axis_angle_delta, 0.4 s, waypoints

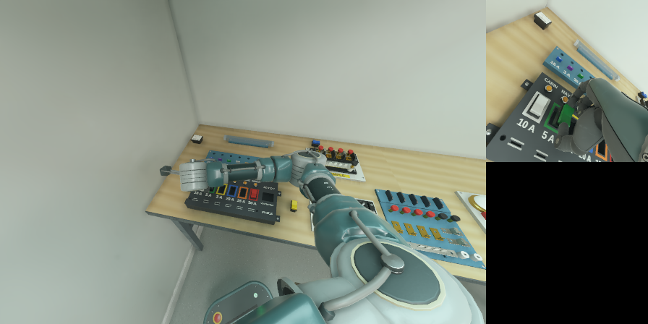R 503 -67 66, 1 1 -100, 81 -58 0, 18, tips 17 24 107, 17 68 108, 7 45 63, -10 43 56, -22 42 51. Base. Camera 125 -35 608, 60 -27 -75, -41 -91 0

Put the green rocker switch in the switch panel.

position: 0.4 0.0 -0.4; rotation: -0.95 -0.31 0.01 0.6; gripper: 0.3; thumb: 0.0 1.0 -0.4; index: 0.2 -1.1 -0.5; middle: 0.0 0.0 0.0; ring: 0.0 -0.1 0.0; little: 0.1 -0.1 0.0
base: 0.0 0.0 0.0
